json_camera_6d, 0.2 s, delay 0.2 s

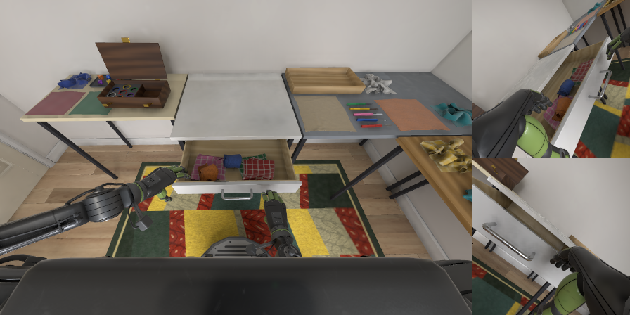R 121 199 648, -2 7 100, -5 -100 7, 84, tips 15 -3 125, 21 96 126, 4 96 125, -12 97 121, -27 96 107. L -210 107 570, 15 37 92, -56 80 -23, 83, tips 15 2 124, 21 -96 126, 4 -96 125, -12 -96 122, -28 -97 106. Base. Head 0 55. Camera 1363, 0 -57 -82
{"right": {"position": [0.121, 0.199, 0.648], "rotation": [-0.998, 0.050, -0.023, -0.052, -0.996, 0.071], "gripper": 0.084, "thumb": [0.015, -0.003, 0.125], "index": [0.021, 0.096, 0.126], "middle": [0.004, 0.096, 0.125], "ring": [-0.012, 0.097, 0.121], "little": [-0.027, 0.096, 0.107]}, "left": {"position": [-0.210, 0.107, 0.570], "rotation": [0.815, 0.476, -0.329, -0.558, 0.797, -0.229], "gripper": 0.083, "thumb": [0.015, 0.002, 0.124], "index": [0.021, -0.096, 0.126], "middle": [0.004, -0.096, 0.125], "ring": [-0.012, -0.096, 0.122], "little": [-0.028, -0.097, 0.106]}, "base": [0.000, 0.000, 0.000], "head": [-0.002, 0.961]}

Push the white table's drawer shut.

{"right": {"position": [0.114, 0.201, 0.670], "rotation": [-1.000, 0.027, -0.005, -0.027, -0.998, 0.059], "gripper": 0.084, "thumb": [0.015, -0.002, 0.125], "index": [0.021, 0.096, 0.126], "middle": [0.004, 0.096, 0.125], "ring": [-0.012, 0.097, 0.121], "little": [-0.028, 0.097, 0.106]}, "left": {"position": [-0.210, 0.107, 0.570], "rotation": [0.815, 0.476, -0.329, -0.558, 0.797, -0.230], "gripper": 0.083, "thumb": [0.015, 0.002, 0.124], "index": [0.021, -0.095, 0.126], "middle": [0.004, -0.096, 0.125], "ring": [-0.012, -0.096, 0.122], "little": [-0.028, -0.096, 0.106]}, "base": [0.000, 0.000, 0.000], "head": [-0.004, 0.961]}
